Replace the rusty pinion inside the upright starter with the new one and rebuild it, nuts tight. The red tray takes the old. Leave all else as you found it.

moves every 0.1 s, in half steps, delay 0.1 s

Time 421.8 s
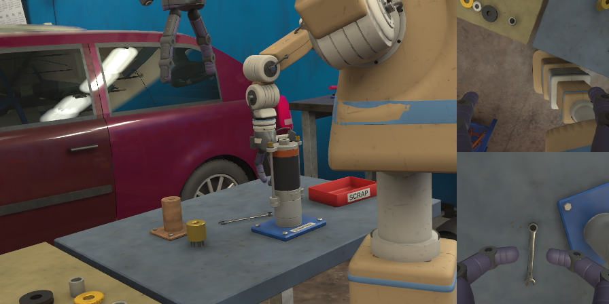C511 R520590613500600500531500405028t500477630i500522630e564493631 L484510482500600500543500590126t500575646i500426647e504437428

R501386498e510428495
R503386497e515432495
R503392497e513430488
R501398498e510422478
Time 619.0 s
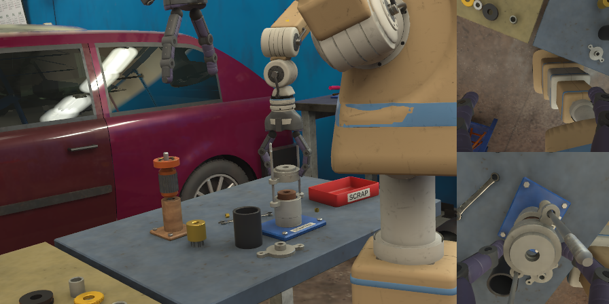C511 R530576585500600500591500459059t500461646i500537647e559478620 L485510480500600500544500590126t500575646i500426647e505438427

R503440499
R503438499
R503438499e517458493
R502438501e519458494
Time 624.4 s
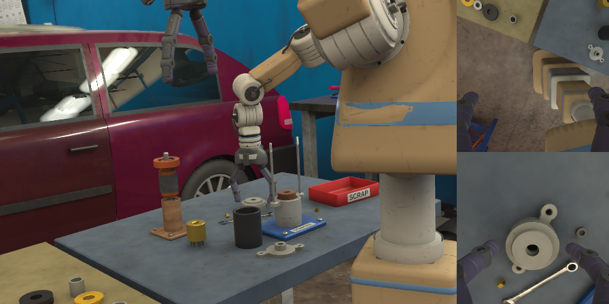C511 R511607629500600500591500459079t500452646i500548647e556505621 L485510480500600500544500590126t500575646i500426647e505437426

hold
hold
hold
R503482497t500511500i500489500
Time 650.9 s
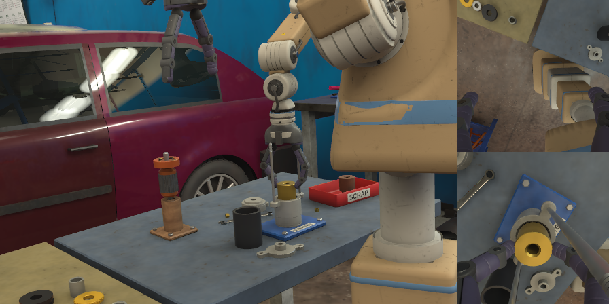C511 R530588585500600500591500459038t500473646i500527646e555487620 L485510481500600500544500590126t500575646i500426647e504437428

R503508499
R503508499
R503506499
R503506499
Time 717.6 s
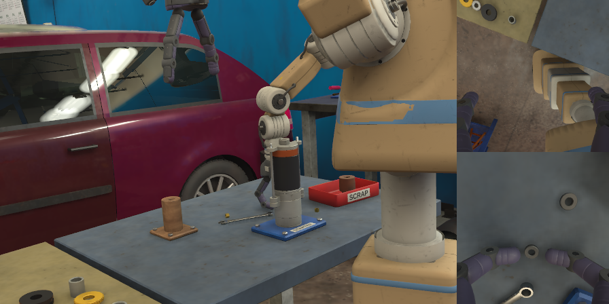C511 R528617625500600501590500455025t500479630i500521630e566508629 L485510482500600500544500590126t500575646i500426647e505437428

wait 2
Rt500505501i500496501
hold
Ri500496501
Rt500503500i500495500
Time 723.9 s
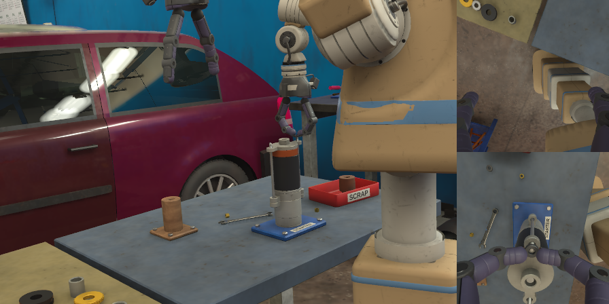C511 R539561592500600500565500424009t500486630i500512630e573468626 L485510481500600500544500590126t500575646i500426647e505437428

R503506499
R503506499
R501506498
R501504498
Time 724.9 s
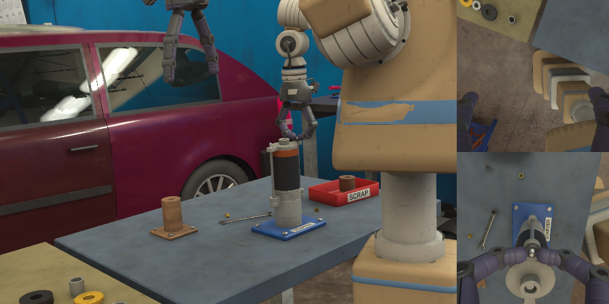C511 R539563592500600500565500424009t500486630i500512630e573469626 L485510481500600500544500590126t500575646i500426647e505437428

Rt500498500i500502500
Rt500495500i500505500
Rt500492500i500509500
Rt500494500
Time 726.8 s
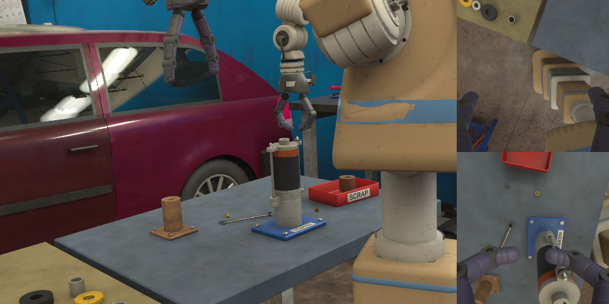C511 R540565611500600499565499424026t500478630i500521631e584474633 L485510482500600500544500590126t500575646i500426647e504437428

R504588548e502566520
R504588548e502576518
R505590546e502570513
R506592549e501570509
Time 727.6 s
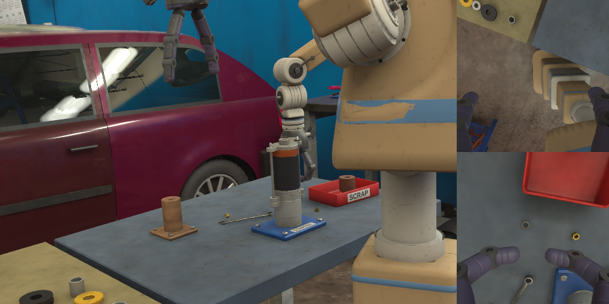C511 R541603632501600499565499424026t500478630i500521631e583500637 L485510482500600500544500590126t500575646i500426647e505437428

R501534509e497532497
R499514502e501522498
R501502498e496510499
hold
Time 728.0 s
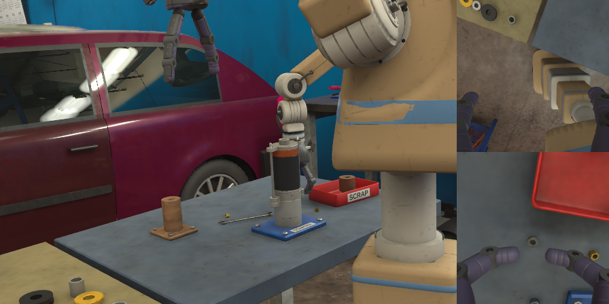C511 R541610634500600500565500424026t500478630i500521631e583505637 L485510482500600500544500590126t500575646i500426647e505437428

hold
hold
hold
R501504496
R501512496
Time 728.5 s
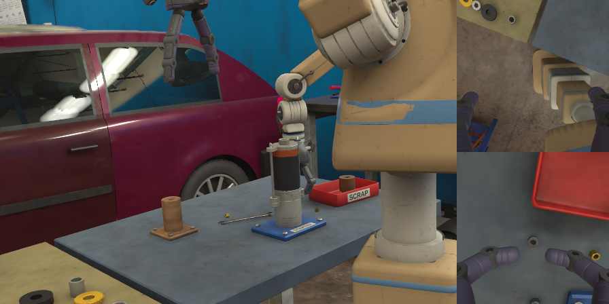C511 R541610634500600500565500424026t500478630i500521631e583505637 L485510482500600500544500590126t500575646i500426647e505437428

R501518496
R501520496
R501516496
R501510496
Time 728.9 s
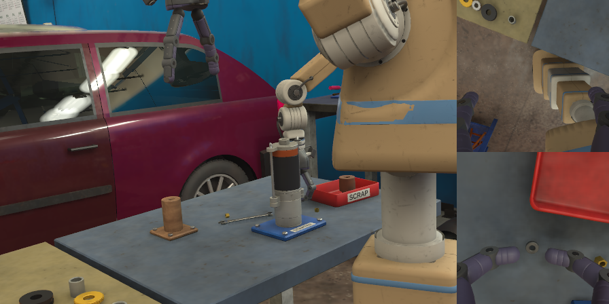C511 R541615634500600500565500424026t500478630i500521631e582508636 L485510482500600500544500590126t500575646i500426647e505437428

R501506496
R501500498
hold
hold
R501500498
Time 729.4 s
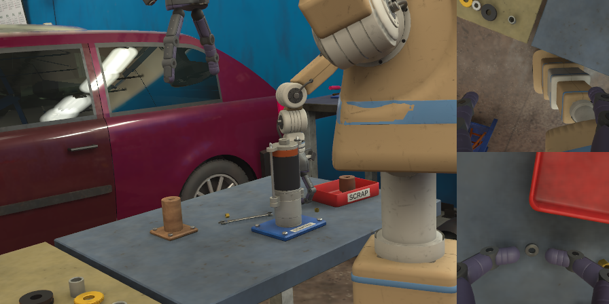C511 R541616634500600500565500424026t500478630i500521631e582509636 L485510482500600500544500590126t500575646i500426647e505437428

R501506498
R501506498
R501504496
R501502496
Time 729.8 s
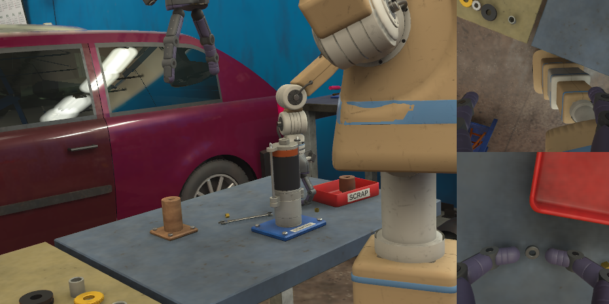C511 R541617634500600500565500424026t500478630i500521631e581510635 L485510482500600500544500590126t500575646i500426647e505437428

hold
hold
Rt500506500i500496500
hold
R503498499i500496500
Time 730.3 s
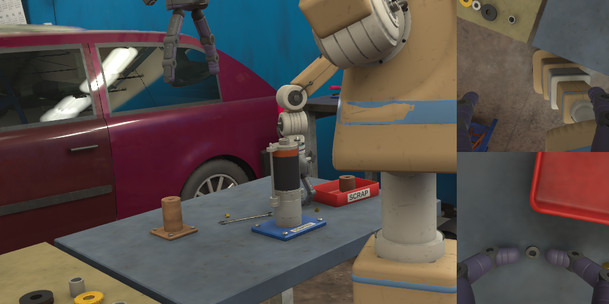C511 R541618634500600500565500424018t500483629i500518630e581510635 L485510482500600500544500590126t500575646i500426647e505437428

Rt500502501i500496501
Rt500502501i500496501
Ri500496501
Rt500503500i500495500
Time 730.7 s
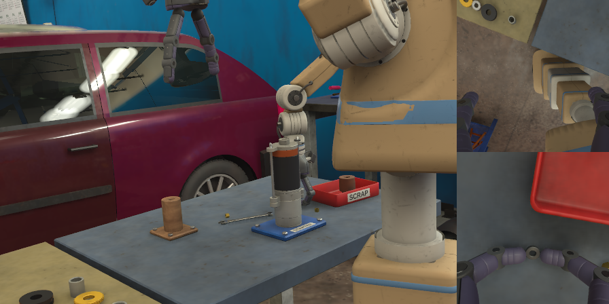C511 R541617634500600500565500424011t500485630i500513631e581510635 L485510482500600500544500590126t500575646i500426647e505437428

Rt500499500i500499500
Rt500501499i500497498
Rt500502498i500496497
Ri500496498
Rt500503499
Ri500496499
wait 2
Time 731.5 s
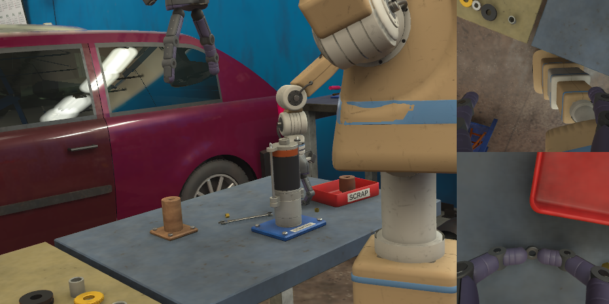C511 R541617634500600500565500424010t500486629i500512630e581510635 L485510482500600500544500590126t500575646i500426647e505437428

hold
R501492498
R501484496
R501472496
R501460498t500503499i500495498
R499454496
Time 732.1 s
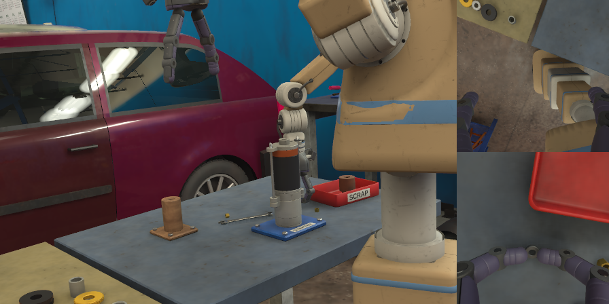C511 R541613634500600500565500424009t500486630i500512630e583507636 L485510482500600500544500590126t500575646i500426647e505437428

R497448490
R495440483
R494430475
R491416467
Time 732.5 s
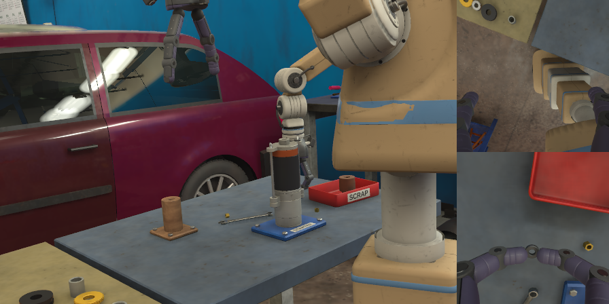C511 R540600631499600500565501424009t500486630i500512631e585501638 L485510482500600500544500590126t500575646i500426647e505437428

R489404460
R486400455e486448493
R484398454e478426486
R486396455e479418482
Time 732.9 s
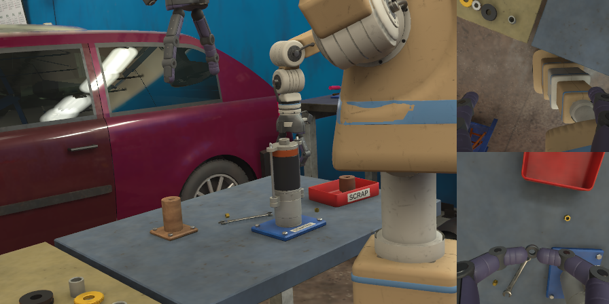C511 R537580622499600500565501424009t500486630i500512631e584488637 L485510482500600500544500590126t500575646i500426647e505437428

R487396453e479418476
R486398450e479418469
R483406445e477420462
R475428427e462436457
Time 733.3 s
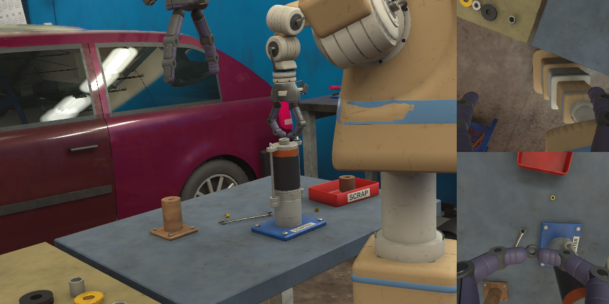C511 R534561613499600501565501424009t500486630i500512631e581471631 L485510482500600500544500590126t500575646i500426647e505437428

R470460411e445462457
R466480399e432478452
R467492397
R469498402
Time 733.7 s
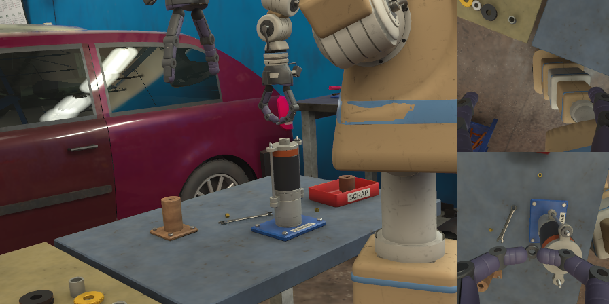C511 R527553594500600501565501424009t500486630i500512631e568464620 L485510482500600500544500590126t500575646i500426647e505437428

R472502412
R482510436
R491514465
R496508486
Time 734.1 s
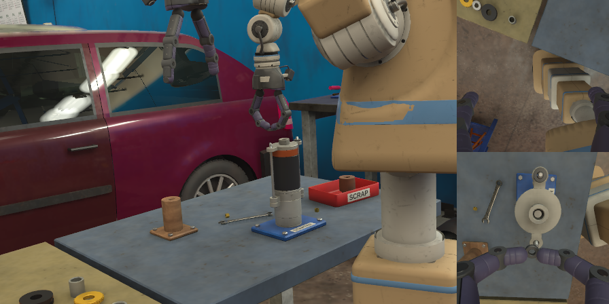C511 R522555578500600501565500424009t500486630i500512631e558465612 L485510481500600500544500590126t500575646i500426647e505437428

hold
R504498501
hold
hold
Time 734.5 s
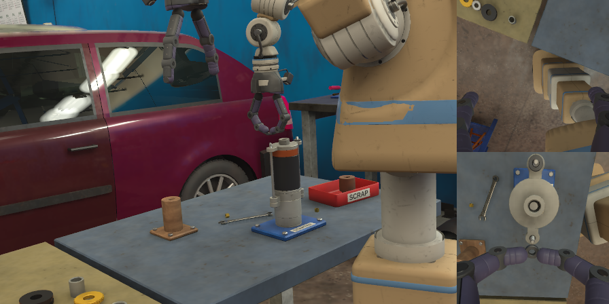C511 R521556577500600500565500424009t500486630i500512631e557466612 L485510481500600500544500590126t500575646i500426647e505437428

R503504499
R503512499
R504514499
R504514499
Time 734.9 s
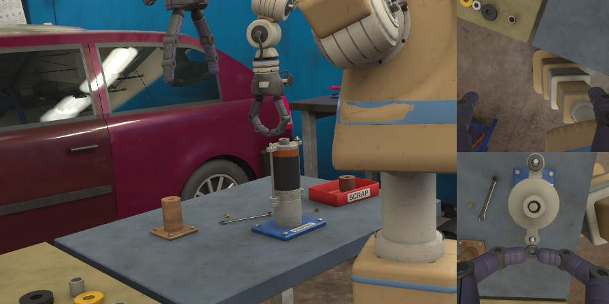C511 R521558577500600500565500424009t500486630i500512631e556467613 L485510481500600500544500590126t500575646i500426647e505437428

R503510499
R503508499
hold
hold
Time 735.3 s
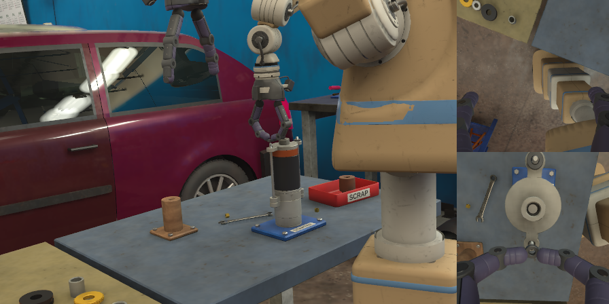C511 R522560577500600500565500424009t500486630i500512631e556468613 L485510481500600500544500590126t500575646i500426647e505437428

hold
R502498501
hold
R502500501
R502502501
R502502501
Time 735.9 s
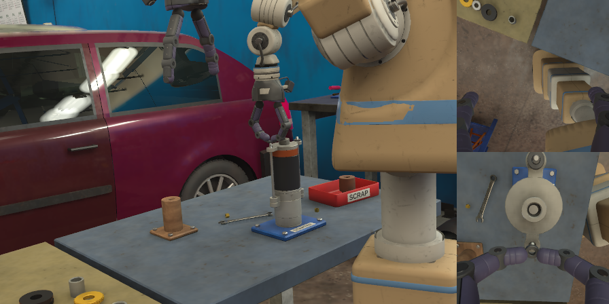C511 R521561577500600500565500424009t500486630i500512631e556469613 L485510481500600500544500590126t500575646i500426647e505437428

R503502499
R503504499
R503506499
R503506499
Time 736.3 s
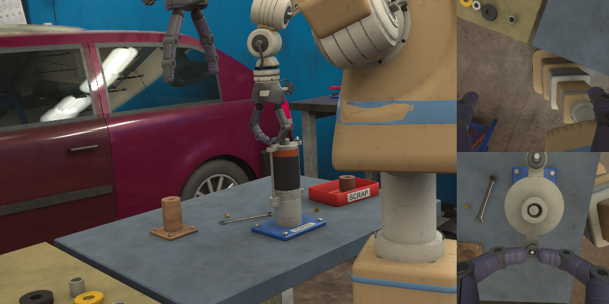C511 R521562577500600500565500424009t500486630i500512631e555470613 L485510481500600500544500590126t500575646i500426647e505437428

R502506501
R502504501
hold
hold
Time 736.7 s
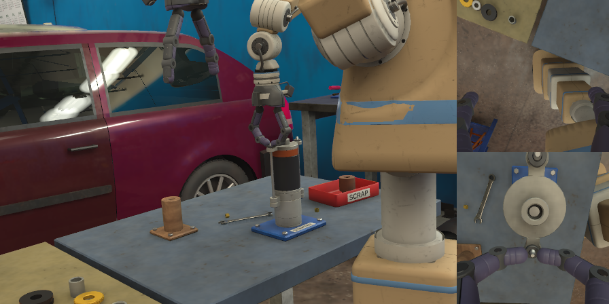C511 R521563577500600500565500424009t500486630i500512631e555471613 L485510481500600500544500590126t500575646i500426647e505437428

R503498499
hold
Rt500502499i500497499
Rt500500499i500500501
Rt500498500i500502500
Rt500495500i500505500
Rt500492500i500509499
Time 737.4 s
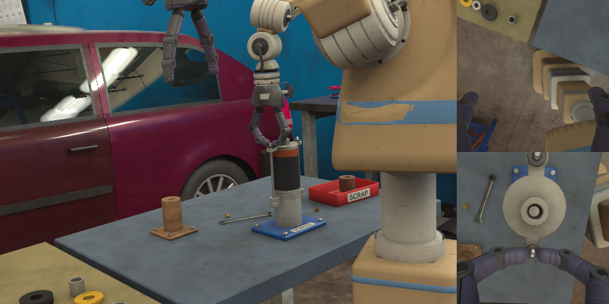C511 R521563577500600500565500424011t500485630i500513631e555471613 L485510481500600500544500590126t500575646i500426647e505437428

Rt500494500
Ri500505500
hold
hold
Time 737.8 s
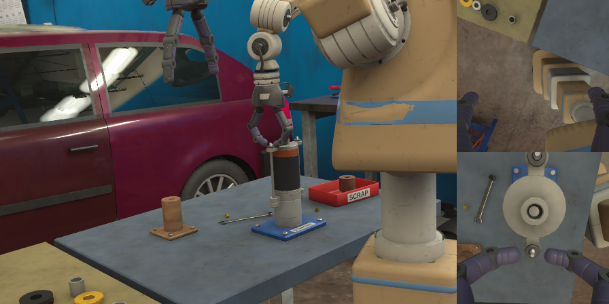C511 R521563577500600500565500424026t500478630i500521631e555471613 L485510481500600500544500590126t500575646i500426647e505437428

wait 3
R503494499
R503486499
R502480501
R502480501e506484496
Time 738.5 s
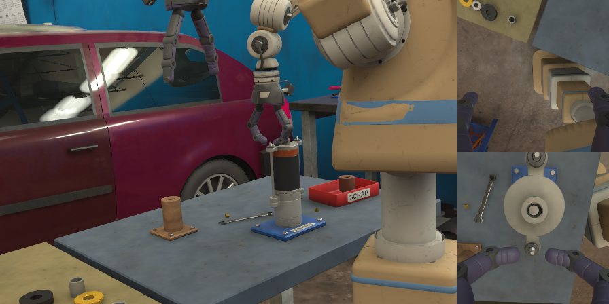C511 R521561577500600500565500424026t500478630i500521631e555469613 L485510481500600500544500590126t500575646i500426647e505437428

R503484499
hold
hold
hold
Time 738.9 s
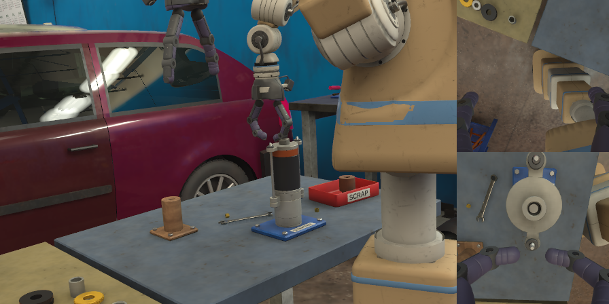C511 R521559577500600500565500424026t500478630i500521631e556467612 L485510481500600500544500590126t500575646i500426647e505437428

R505484504t500502500i500498499
R513470511t500504499i500495498
R531468532500502500500t500502499i500498499
R550474556t500503499i500496499
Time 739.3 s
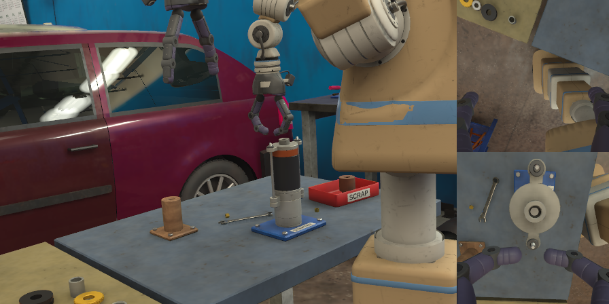C511 R524555580500600500565500424020t500481629i500518629e561465615 L485510481500600500544500590126t500575646i500426647e505437428

R563484573t500498501i500501501
R567496579t500501500i500498500
R565514574500502500500t500499501i500502501e574516550
R559530566
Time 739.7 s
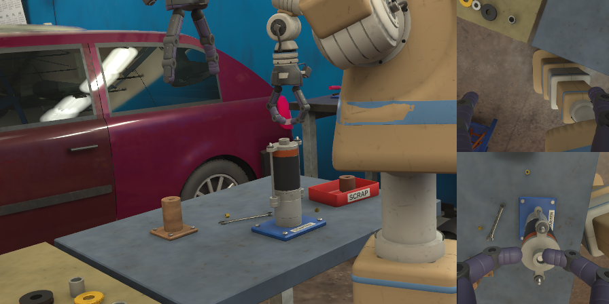C511 R538555597499600499564500423019t500481630i500517630e578467628 L485510482500600500544500590126t500575646i500426647e505437428

R546556550501502498500
R533580537
R526590528
R524592523502502501500
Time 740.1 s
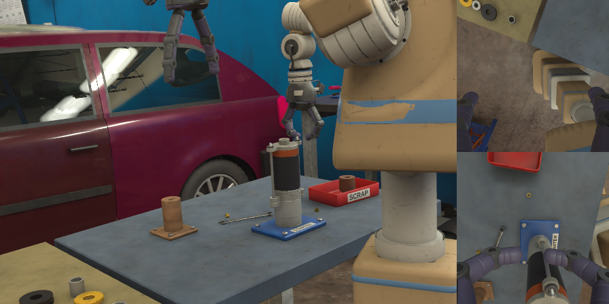C511 R545571606501600499563499423021t500481630i500519630e584478634 L485510482500600500544500590126t500575646i500426647e504437428

R522594521
R522594521
R522596523502502501500e511580512
R520590522e516578510 Le501502504
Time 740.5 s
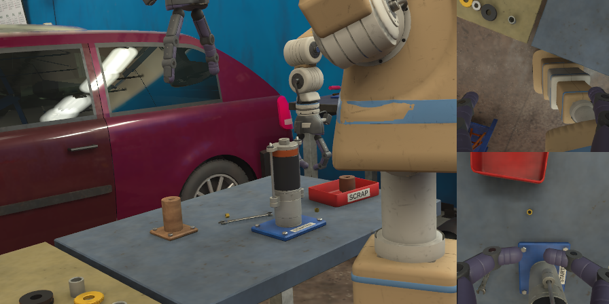C511 R550592611501600500562499422021t500481630i500519630e585493638 L485510482500600500544500590126t500575646i500426647e505437428

R517580517501502503500e513560505
R512566513e504542499
R510550508e499530497
R506532502
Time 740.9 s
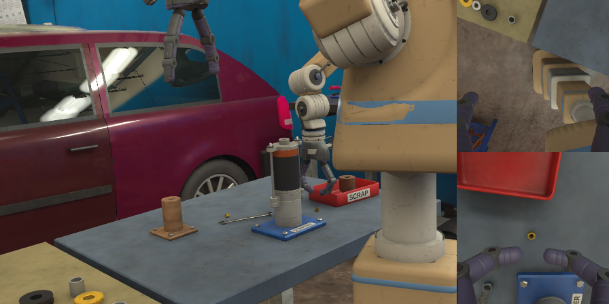C511 R553608615500600500562500421021t500481630i500519630e587503638 L485510482500600500544500590126t500575646i500426647e505437428

R503514499
hold
hold
hold
hold
